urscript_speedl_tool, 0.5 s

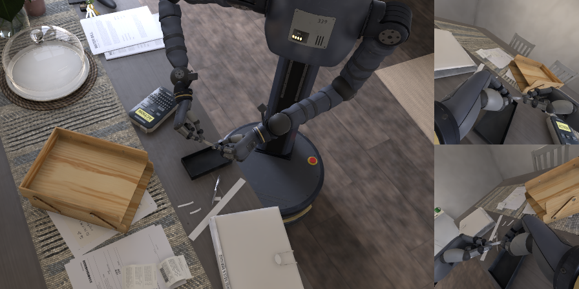R 29 1307 925, 69 48 -54, -64 4 -77, 0, tips 15 42 124, 17 53 125, 7 45 64, -10 43 57, -22 41 52. L 83 1313 896, -87 43 24, 27 1 96, 0, tips 15 -40 125, 17 -50 125, 7 -44 63, -10 -43 57, -22 -42 52. Camera 1433, 5 82 57, 100 -7 0

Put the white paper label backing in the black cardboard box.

speedl(in_tool([-0.021, 0.014, -0.053, 0.00, 0.00, 0.00]), a=5) # right
rq_move(255) # right
set_thumb([0.000, 0.000, 0.000]) # right
set_index([0.000, 0.000, 0.000]) # right
set_middle([0.000, 0.000, 0.000]) # right
set_ring([0.000, 0.000, 0.000]) # right
set_little([0.000, 0.000, 0.000]) # right
speedl(in_tool([0.000, 0.000, 0.000, 0.00, 0.00, 0.00]), a=5) # left
rq_move(255) # left
set_thumb([0.000, 0.000, -0.002]) # left
set_index([0.000, -0.003, -0.001]) # left
set_middle([0.000, -0.002, 0.000]) # left
set_ring([0.000, 0.000, 0.000]) # left
set_little([-0.001, 0.000, -0.002]) # left
